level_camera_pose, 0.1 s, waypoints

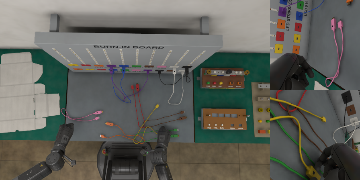R 201 1272 -116, 42 91 1, -2 0 100, 5, tips 17 32 106, 19 61 108, 6 44 64, -10 42 57, -22 41 52. L -396 1165 -78, -46 82 34, -59 0 -81, 17, tips 17 -25 106, 17 -69 108, 6 -43 74, -10 -40 66, -22 -39 60. Base. Camera 1275, 1 99 13, 100 -1 0
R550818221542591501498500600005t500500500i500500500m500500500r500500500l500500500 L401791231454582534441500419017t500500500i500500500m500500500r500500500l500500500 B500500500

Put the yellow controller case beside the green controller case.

R550818221542591500498500600018t499492501i498509500m500500510r500498507l501498506 L401791231454582534440500420017r500500499l501500500
